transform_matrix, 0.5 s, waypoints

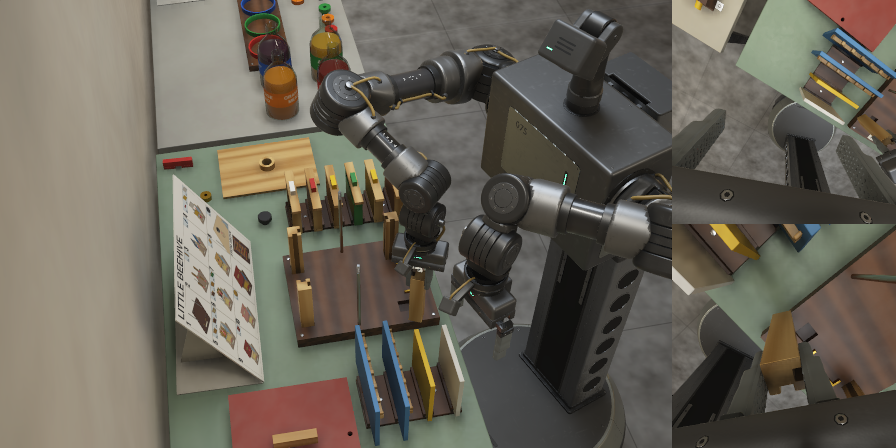R 374 -46 936, 0 0 -100, 70 -71 0, 29. L 465 260 1197, 0 0 -100, 0 -100 0, 110. Base. Camera 1062 911 2382, -31 -61 -73, -87 49 -3
right matrix: 0.711 0.703 -0.003 0.374 0.703 -0.711 -0.004 -0.046 -0.005 0.001 -1.000 0.936; gripper: 0.029
left matrix: 1.000 0.000 -0.001 0.465 0.000 -1.000 0.000 0.260 -0.001 0.000 -1.000 1.197; gripper: 0.110
base: 0.000 0.000 0.000

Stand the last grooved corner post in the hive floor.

right matrix: 0.411 0.912 0.001 0.370 0.912 -0.411 -0.002 -0.088 -0.001 0.001 -1.000 0.936; gripper: 0.000
